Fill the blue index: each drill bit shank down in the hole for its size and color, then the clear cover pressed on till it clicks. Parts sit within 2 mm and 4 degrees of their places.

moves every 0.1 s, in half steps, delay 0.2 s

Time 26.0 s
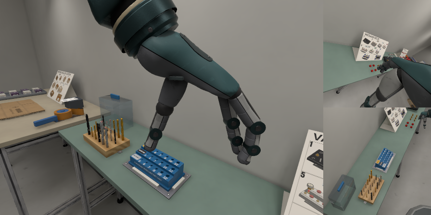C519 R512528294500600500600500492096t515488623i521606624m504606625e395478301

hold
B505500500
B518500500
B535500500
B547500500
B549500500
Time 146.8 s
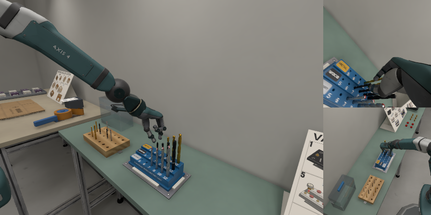C519 R497575382522596485576493565005t515532624i516561625m506545573e400476341

R409488552500482500500
R404496555501480502500m500499501
R402502558501478502500
R400504558501476502500
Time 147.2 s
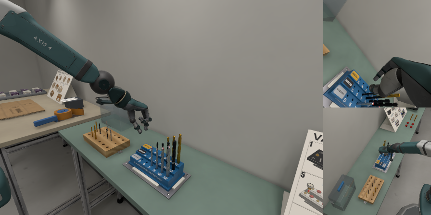C519 R481570391525596487568492573005t515532624i516561625m506544574e389472338

R400506558501476502500
R400506558501476502500
R398506559501474502500
R399506561501474502500
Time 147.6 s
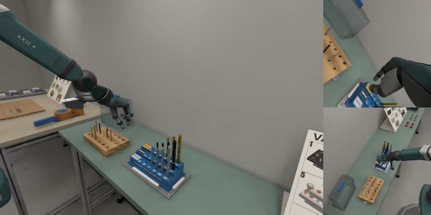C519 R461571402526596491555493583005t515532624i516561625m506543574e380470336

R399508561501472502500
R396512559501472502500
R398514559501472502500
R402518556501472502500
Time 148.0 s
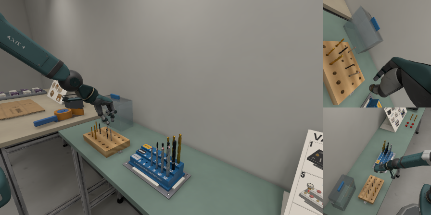C519 R441572413527596496539493592005t515532624i516561625m506543574e374469334

R411524551501474502500
R430534539501480502500
R452542529502488501500
R473548516502494501500
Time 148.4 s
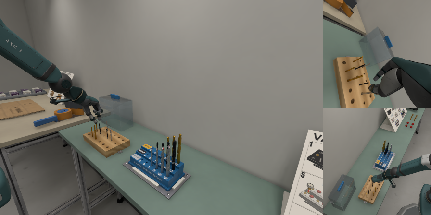C519 R422578424527596501520493598005t515532624i516561625m506543574e373469337

R488546508
R495536504
R497524503
R498512501
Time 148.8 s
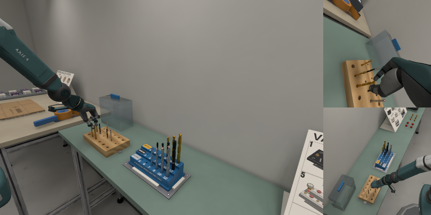C519 R419586426527596502518493598005t515532624i516561625m506543574e376470343

hold
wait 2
Rt500504500i500495500
hold
R500500500t500504500i501495500
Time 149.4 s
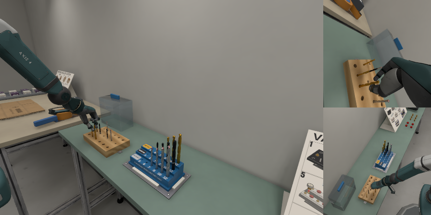C519 R418588426527596503517493598005t515532624i516561625m506543574e377471345

Rt500504500i501494500
Rt500504500
Rt500501500i500497499
Rt501505498i501494497m500500498
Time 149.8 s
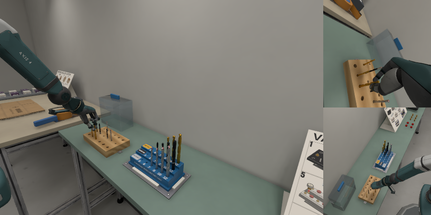C519 R418588426527596503517492598000t515536624i516556626m506543574e377471345

Rm500500497
Rt501508498i501493498m500500497
Rm500500497
R500498500m500500497
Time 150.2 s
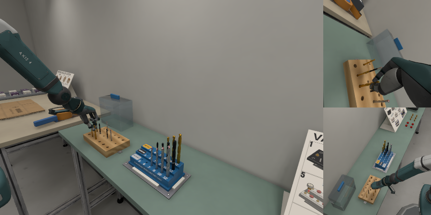C519 R418588426527596503517493598000t515537624i516554625m506544573e377471345

R500494500m500500497
R500490500
R500484500m500500497
R500474500
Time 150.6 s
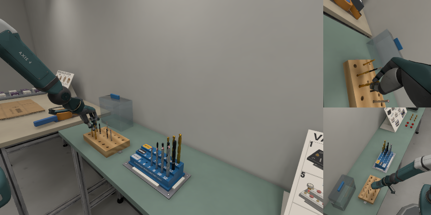C519 R418588426527596503517493598000t515537625i516555626m507544569e377471345

R500460500
R506450498
R513446494498502501500
R533452484498508501500
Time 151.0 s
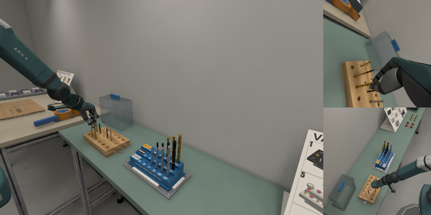C519 R418582426527596503517492598000t515537625i516555626m507544566e374470341

R561458474500516500500
R583468463500524500500
R596476457500526500500
R603484453500526500500
